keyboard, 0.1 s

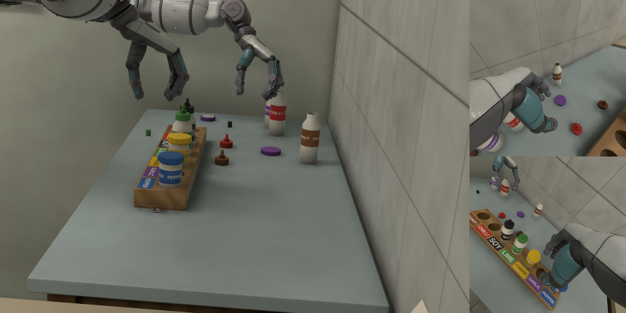R -159 334 1563, 0 100 0, 97 0 25, 46, tips 21 24 153, 34 91 155, 9 91 155. L 81 403 1978, -17 90 -40, -93 -1 36, 57, tips 21 -19 153, 34 -97 154, 9 -97 154. Base. Camera 554, 2 29 96, 100 -7 0

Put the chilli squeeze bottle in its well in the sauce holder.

R> f1 x1 L> d12 r5 w15 i3 q1 l1 x1
